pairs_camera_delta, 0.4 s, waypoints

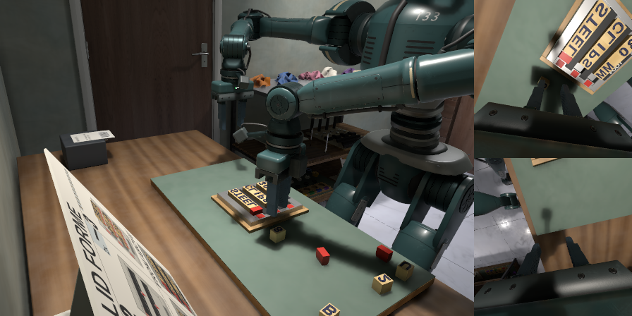R -15 -97 957, -4 92 39, -84 18 -51, 50. L 80 93 666, -4 92 38, 58 -29 76, 32. Base. Camera 423, 4 -92 -39

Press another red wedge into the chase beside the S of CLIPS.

R: position x=+0 y=+0 z=+0 rotation rx=-0.4 ry=-0.1 rz=+0.2 | L: position x=+68 y=+39 z=-64 rotation rx=+1.9 ry=-39.2 rz=-16.0 | base forward=+0 left=+0 turn_left=+0.0
